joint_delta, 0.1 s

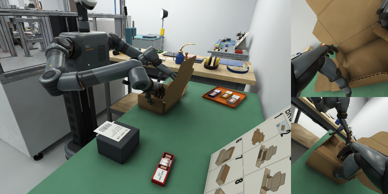R joints 50 53 -37 92 110 -65 -50, 602 -99 896, 4 29 -96, 9 95 29, 45, tips 17 16 123, 26 78 125, 6 78 125, -15 77 121. L joints 41 46 -45 120 24 -91 70, 584 119 893, 9 0 -100, -99 -13 -9, 96, tips 17 22 116, 30 -117 114, 6 -123 111, -20 -124 110. Torso joints 559. Base. Camera 911 -782 1275, -42 79 -44, 88 48 3

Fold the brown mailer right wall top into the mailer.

R502498499497500499500499t500500500i500499500m500498500r500499500 L493505491498476516503500t499487505i501505502m500504503r500504503
